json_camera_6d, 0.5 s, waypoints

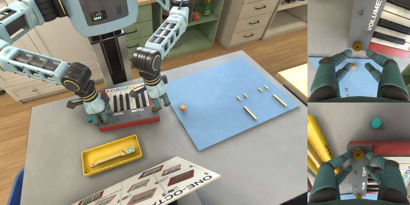R -192 58 684, 16 60 79, -19 -76 62, 31, tips 19 -24 131, 19 24 131, -19 23 131, -19 -23 131. L 21 -2 687, 19 55 81, -42 -70 58, 30, tips 18 24 131, 19 -23 131, -19 -23 131, -19 23 131. Base. Camera 630, -5 -62 -79
{"right": {"position": [-0.192, 0.058, 0.684], "rotation": [-0.970, 0.244, 0.010, -0.185, -0.765, 0.617], "gripper": 0.031, "thumb": [0.019, -0.024, 0.131], "index": [0.019, 0.024, 0.131], "middle": [-0.019, 0.023, 0.131], "ring": [-0.019, -0.023, 0.131]}, "left": {"position": [0.021, -0.002, 0.687], "rotation": [-0.890, 0.445, -0.097, -0.415, -0.704, 0.576], "gripper": 0.030, "thumb": [0.018, 0.024, 0.131], "index": [0.019, -0.023, 0.131], "middle": [-0.019, -0.023, 0.131], "ring": [-0.019, 0.023, 0.131]}, "base": [0.000, 0.000, 0.000]}

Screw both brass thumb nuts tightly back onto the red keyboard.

{"right": {"position": [-0.193, 0.058, 0.683], "rotation": [-0.970, 0.243, 0.010, -0.185, -0.766, 0.616], "gripper": 0.032, "thumb": [0.019, -0.024, 0.131], "index": [0.019, 0.024, 0.131], "middle": [-0.019, 0.024, 0.131], "ring": [-0.019, -0.023, 0.130]}, "left": {"position": [0.024, -0.003, 0.688], "rotation": [-0.890, 0.445, -0.098, -0.415, -0.704, 0.576], "gripper": 0.031, "thumb": [0.018, 0.024, 0.131], "index": [0.019, -0.023, 0.131], "middle": [-0.019, -0.023, 0.131], "ring": [-0.019, 0.023, 0.131]}, "base": [0.000, 0.000, 0.000]}
